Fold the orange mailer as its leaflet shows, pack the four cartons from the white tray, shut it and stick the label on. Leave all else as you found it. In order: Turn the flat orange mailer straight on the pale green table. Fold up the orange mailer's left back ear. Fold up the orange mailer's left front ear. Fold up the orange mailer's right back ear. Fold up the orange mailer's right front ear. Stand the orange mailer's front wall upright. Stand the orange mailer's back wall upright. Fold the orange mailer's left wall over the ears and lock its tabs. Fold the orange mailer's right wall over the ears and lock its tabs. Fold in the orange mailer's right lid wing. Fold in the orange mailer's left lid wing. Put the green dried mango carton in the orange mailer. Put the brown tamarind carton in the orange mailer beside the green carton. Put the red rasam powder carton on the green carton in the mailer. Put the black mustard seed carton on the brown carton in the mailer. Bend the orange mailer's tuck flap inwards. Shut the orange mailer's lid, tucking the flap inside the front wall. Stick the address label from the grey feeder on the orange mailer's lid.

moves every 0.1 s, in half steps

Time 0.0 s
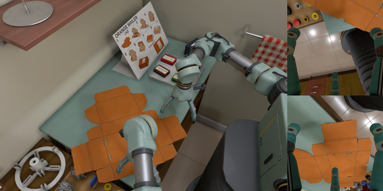C550 R545700400500600500471500404142t500418647i571541647m429541647e584655457 L502691329500600500529500596142t500582647i571459647m429459647e517640261

R502498499 L502498499
R502492499 L502492499
R502480499e499484498 L502480499e499484503
R502462499e499466498 L502462499e499466503
R502444499e497448499 L503444498e499448503
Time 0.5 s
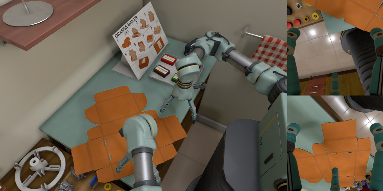C550 R545698400500600500471500404142t500418647i571541647m429541647e584653457 L502689329500600500529500596142t500582647i571459647m429459647e517638261

R503428498e497436499 L503430498e500436504
R503430498e497436499 L503430498e500438504
R503436498e497440499 L502436499e500442504
R502444499e497448499 L502444499e499448505
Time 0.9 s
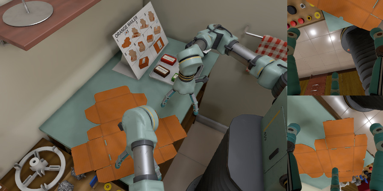C550 R545688400500600500471500404142t500418647i571541647m429541647e584644457 L502679329500600500529500596142t500582647i571459647m429459647e517629261

R502446499e497448499 L502446499e498450504
R502442499e497446499 L502442499e498446504
R502446499e499446498 L503446498e497448502
R502458499e499458498 L503458498e498456501
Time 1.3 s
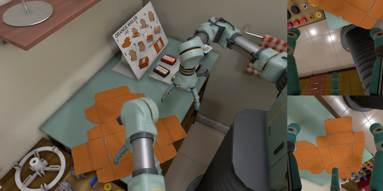C550 R545680400500600500471500404142t500418647i571541647m429541647e584635457 L502671329500600500529500596142t500582647i571459647m429459647e517620261

Le498476504
hold
hold
hold
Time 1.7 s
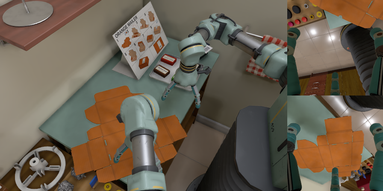C550 R545677400500600500471500404142t500418647i571541647m429541647e584632457 L502669329500600500529500596142t500582647i571459647m429459647e517617261

hold
R503496498
hold
B502501498
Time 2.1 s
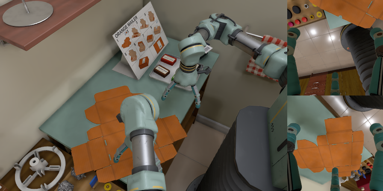C550 R545677400500600500471500404142t500418647i571541647m429541647e584632457 L502668329500600500529500596142t500582647i571459647m429459647e517617261

B509503492
B519506483
B530508473
B538510466
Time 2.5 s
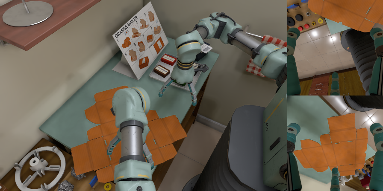C550 R541677405500600500466500406142t500418647i571541647m429541647e583632458 L494668336500600500534500594142t500582647i571459647m429459647e507617266

B544512461
B547513458
B547513458
B543512461
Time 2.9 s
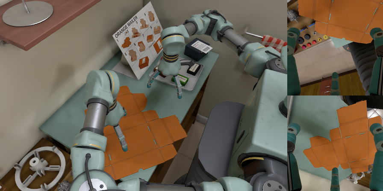C550 R529677416500600500455500411142t500418647i571541647m429541647e579632464 L475669354500600500545500589142t500582647i571459647m429459647e482617282

B537510467
B528508475
B518505484
hold
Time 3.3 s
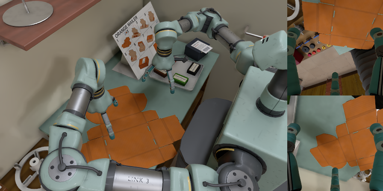C550 R525677423500600500449500414142t500418647i571541647m429541647e577632468 L466669364500600500551500586142t500582647i571459647m429459647e466617293

hold
hold
hold
hold
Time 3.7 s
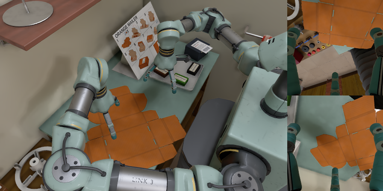C550 R526677422500600500450500414142t500418647i571541647m429541647e577632468 L468668363500600500550500586142t500582647i571459647m429459647e466617293

hold
hold
hold
hold
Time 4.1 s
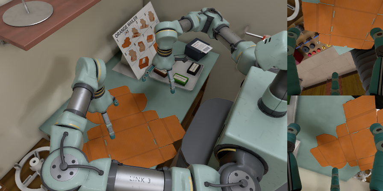C550 R525677423500600500450500414142t500418647i571541647m429541647e577632468 L467669364500600500550500586142t500582647i571459647m429459647e465617294

hold
hold
hold
R498502497t500501500i499500500m501500500 L499500498500496500500t500499500i499501500m501500500
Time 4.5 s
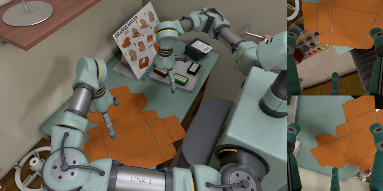C550 R525677423500600500450500414142t500418647i571541647m429541647e577632468 L467668364500600500550500586142t500582647i571459647m429459647e465617294

R482520483500506500500t500509500i492496500m508496500 L492510491501480495500t500491500i492505500m508505500
R465540465500512500500t500507501i496498501m504498501 L484520482504462491500t500488500i490506500m510506500
R448558450500516500500t500510503i486492504m514492504 L475530475505448485500t500489500i490505500m510506500
R439566441500518500500t500502499i497498499m503498499 L472536473504440484500t500492500i491505500m509505500
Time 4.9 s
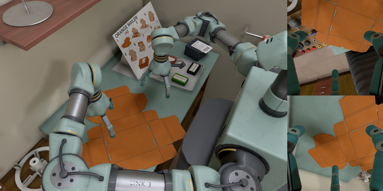C550 R520683418500600500445500417127t500428649i562536649m438536649e572636466 L465671362505600502534497594123t500570647i560465647m440465647e465620291

R437570440500518500500t500500499i499499499m501499499 L469538472504436484500t500494500i490505500m510506500
R437572440501518502500t500499498i503501497m497501497 L471538471504434484500t500495500i490506500m510506500
R439572441501518502500t500502500i501500499m499500499 L471536471504434484500t500495500i491506500m510505500
R439572441501518502500t500509502i488493502m512493502 L473536472506434482500t500493500i490506500m510506500
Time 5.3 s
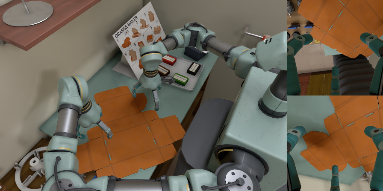C550 R510694409501600500437500422126t500429647i562535647m438535647e561644459 L460678358512599507499493600101t500563647i549472647m451472647e464628285

R439572441501520502500t500502500i499500500m501500500 L472536473506434482500t500492500i490506500m510506500
R439572441501520502500t500508500i491495501m509495501 L472538473506434482500t500492500i490506500m510506500
R439572441500518500500t500497498i505503498m495503498 L472538473504436484500t500492500i490506500m510506500
R440572440498518501500t500497499 L472538473504436484500t500491500i489506500m510506500
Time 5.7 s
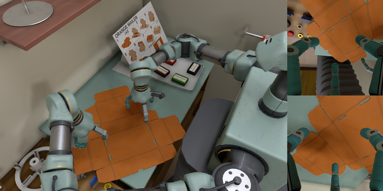C550 R500706401501600500430501429116t500433647i557533647m443533647e552652450 L456684354518597515465492593076t500553647i537479647m463479647e465635279

R441570438499514503500i506503499 L473538472504436484500t500491500i489506500m511506500
R445568433499514503500 L473538472504434484500t500489500i490505500m510506500
R449566428 L474536473504434484500t500488500i495503500m505503500
R453562423 L474536473506434482500t500488500i496502500m504502500
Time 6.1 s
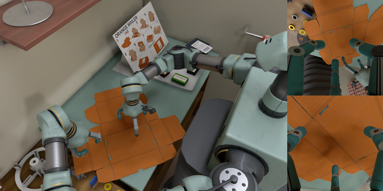C550 R492716391500600500425500434125t500430647i561535647m439535646e544660440 L451690350520595523435495576052t500539647i527484647m473484647e466642272

R457562418500504500500 L473536474506434482500t500494499i498501499m502501499e515554467
R461556421 L474536473504438484500t500494498i491506497m510505497
R474540441 L481526481503454489500t500496500i499500500m501500500
R485522464 Lt500495499i495503498m505503498
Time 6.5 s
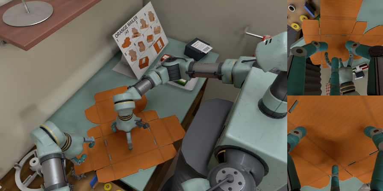C550 R486725379501600500424501435125t500430647i561535647m439535646e538666428 L447695346519593532415500553040t500532646i523487646m478487646e469650267

Lt500488497i488507495m512507495
Lt500499500i501500500m499500500
Li506497502m494497502
R503498501 Lt500505502
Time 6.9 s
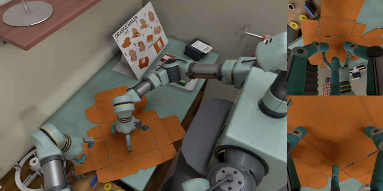C550 R485726378500600500424500435125t500430647i561535647m439535646e537667426 L447695347519593532414500550037t500529646i522487645m478487645e469651266

hold
hold
R505496501 L505496501
L507494500
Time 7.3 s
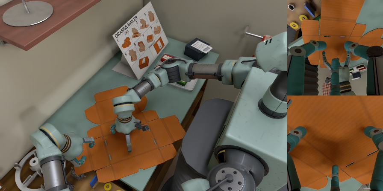C550 R485726378500600500424500435125t500430647i561535647m439535646e537667426 L447695346519593532414500550042t500530646i525486646m475486646e469651266

hold
hold
R503496501
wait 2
R504510500
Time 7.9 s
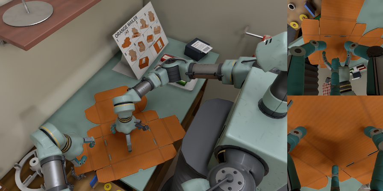C550 R485725378500600500424500435125t500430647i561535647m439535646e537667426 L447695346519593532414500551042t500530646i525486646m475486646e469651266

R505524501501498502500
R505532501
R505530501
R503522501
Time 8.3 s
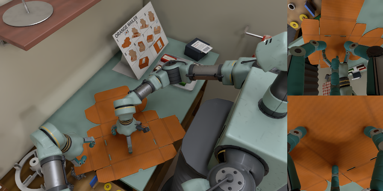C550 R486730378500600500425500434125t500430647i561535647m439535646e538669426 L447695346519593532414500551042t500530646i525486646m475486646e469651266

R503516501
hold
hold
hold
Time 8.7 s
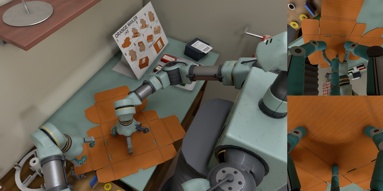C550 R485731378500600500425500434125t500430647i561535647m439535646e538670425 L447695346519593532414500551042t500530646i525486646m475486646e469651266

R504506500499500498500
R504508500
R504508500499500498500i499501500
Rm500500501
hold
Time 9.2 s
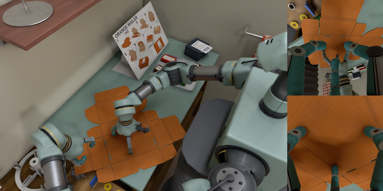C550 R485731378500600499425499434125t500429646i561535647m439535646e538670425 L447695346519593532414500551042t500530646i525486646m475486646e469651266

hold
Rm500501501
hold
R504508502
R505508504498496497500i499501500
R507508507498490497500
